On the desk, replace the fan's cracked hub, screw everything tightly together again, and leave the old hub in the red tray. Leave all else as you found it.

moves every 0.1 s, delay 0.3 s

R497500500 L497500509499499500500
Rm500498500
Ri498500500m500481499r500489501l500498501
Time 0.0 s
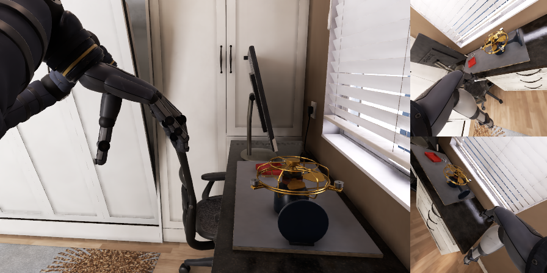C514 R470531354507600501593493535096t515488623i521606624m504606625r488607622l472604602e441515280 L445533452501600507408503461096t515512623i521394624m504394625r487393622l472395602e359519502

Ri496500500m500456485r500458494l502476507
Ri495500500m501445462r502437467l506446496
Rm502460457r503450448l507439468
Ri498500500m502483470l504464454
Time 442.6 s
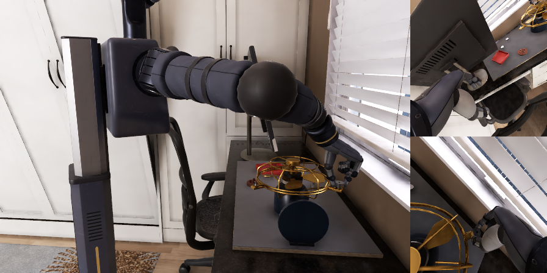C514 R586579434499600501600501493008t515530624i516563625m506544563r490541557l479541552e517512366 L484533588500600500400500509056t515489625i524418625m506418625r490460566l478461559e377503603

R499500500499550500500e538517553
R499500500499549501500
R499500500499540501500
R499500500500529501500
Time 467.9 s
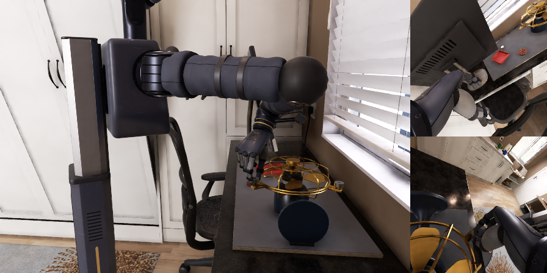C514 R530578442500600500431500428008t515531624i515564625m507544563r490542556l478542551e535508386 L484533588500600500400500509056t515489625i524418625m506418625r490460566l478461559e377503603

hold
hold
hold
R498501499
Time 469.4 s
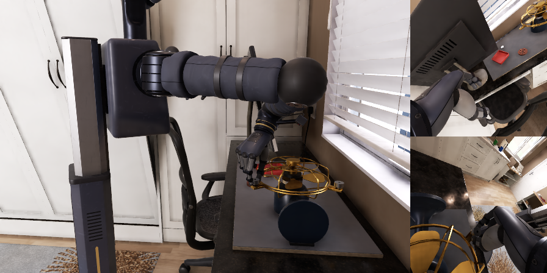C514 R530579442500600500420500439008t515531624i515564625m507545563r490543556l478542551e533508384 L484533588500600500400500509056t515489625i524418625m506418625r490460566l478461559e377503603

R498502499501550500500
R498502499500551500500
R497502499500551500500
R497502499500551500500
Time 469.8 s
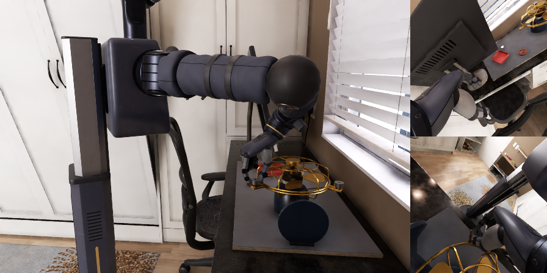C514 R530579442500600500400500496008t515531624i515564625m507545563r490543556l478542551e527508375 L484533588500600500400500509056t515489625i524418625m506418625r490460566l478461559e377503603

R498502499501551500500
R498502499501551500500
R497502499500550500500
R497502499500548500500
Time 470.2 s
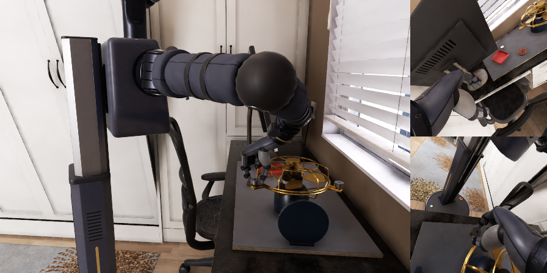C514 R530579442500600499425500566008t515531624i515563625m507545563r490543556l478542551e512507361 L484533588500600500400500509056t515489625i524418625m506418625r490460566l478461559e377503603

R498502500501545500500
R498502500501539500500e498502499
R497502500500531500500
R498502500500519500500
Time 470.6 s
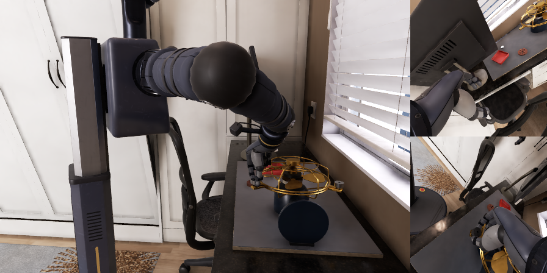C514 R530579442500600499488501599008t514531624i515563625m507545563r490543556l478542551e495505352 L484533588500600500400500509056t515489625i524418625m506418625r490460566l478461559e377503603

R498502500
R498502500501502499500t505520493r500500499
hold
R498502500500500500500
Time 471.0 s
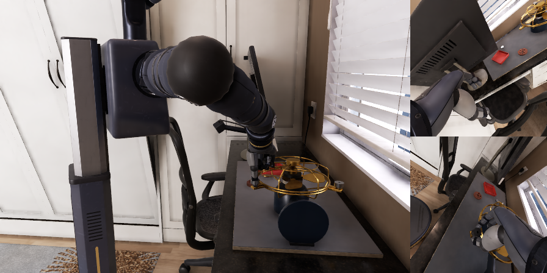C514 R530579442499600500525501597008t514530624i515563624m507545563r490543556l478542551e487503349 L484533588500600500400500509056t515489625i524418625m506418625r490460566l478461559e377504603

hold
Rt503518494i502486496
R497501499t501509498i501494499
R497500499500499500500t499500500i500501500
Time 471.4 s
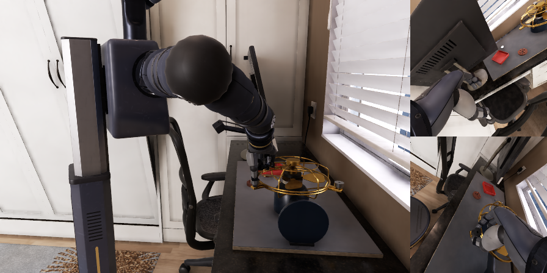C514 R530579442500600500526500597008t515530624i515563624m507545563r490543556l478542550e486503349 L484533588500600500400500509056t515489625i524418625m506418625r490460566l478461559e377504603

R498500499500492500500t500498500i500501500
R498501499500482500500t500497500i500502500
R498501499500471500500t500496500i500503500
R498501498500462500500t500497500i500503500
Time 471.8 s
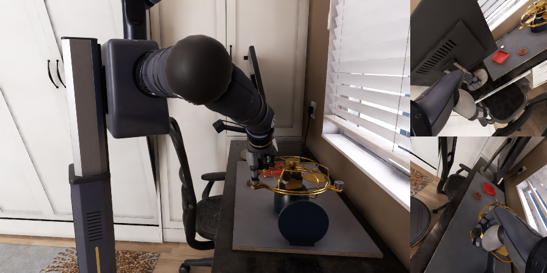C514 R530579442500600500524500597011t514529624i515565625m507545563r490543556l478542550e486503349 L484533588500600500400500509056t515489625i524418625m506418625r490460566l478461559e377504603

R499501499500456500500t501497500m500500501r500500501l500500501
R499501499500453500500i500501500m500499505r500498504l500498504e560511528
R499501500500451500500i500501500m500498507r500499504l501497504
R498501499500450500500t500499500i500502500m500498508r500498506l500499503e561506539
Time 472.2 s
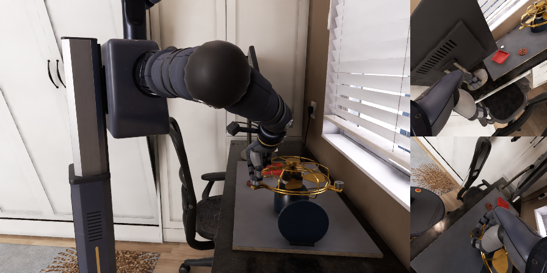C514 R530579442500600500468500595016t514525624i515568625m507545563r490543556l478542551e497505352 L484533588500600500400500509056t515489625i524418625m506418625r490460566l478461559e377504603

R498501499500450500500m499500506l500500502 Le526501513
R499501499500451500500m500500503r500500504l500500502e554505545
R498501499499451500500m500500502r500500502
R499501499499451499500r500500502l501500502
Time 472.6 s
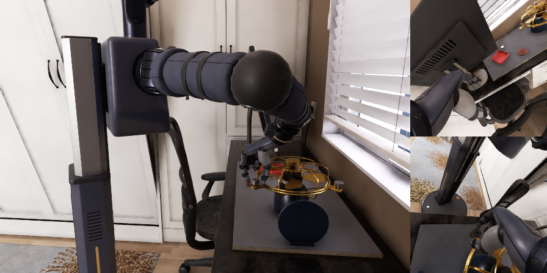C514 R530579442500600500417500556017t515524624i515570625m507543571r490541562l478540555e510507360 L484533588500600500400500509056t515489625i524418625m506418625r490460566l478461559e377502603

R498502499500451500500r500500502e540502548
R498501499499450500500l500500502
R498500499499455499500r500500501l500500502
R498501499499466500500
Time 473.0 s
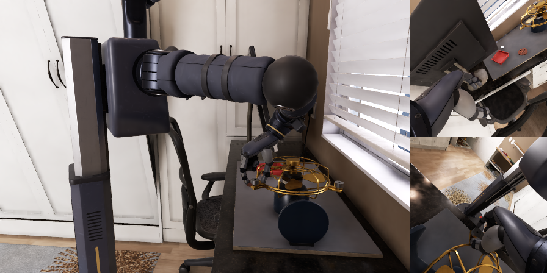C514 R530579442500600501401500484018t515524624i515570625m507543574r490540565l478540557e525508373 L484533588500600500400500509056t515489625i524418625m506418625r490460566l478461559e377503603

R498501499500478500500
R498501499500490500500l501499501
hold
hold
